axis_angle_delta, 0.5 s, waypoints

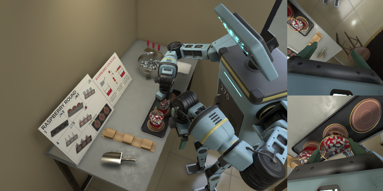R 377 -210 933, 0 0 -100, -82 -57 0, 81. L 439 177 1188, 0 0 -100, 1 100 0, 110. Base. Camera 688 632 1970, -14 -66 -74, -98 20 1

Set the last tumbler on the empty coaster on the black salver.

right gripper: 10.2
left position: 0.0 0.0 0.0; rotation: -0.62 0.35 0.71 0.1
base: 0.0 0.0 0.0
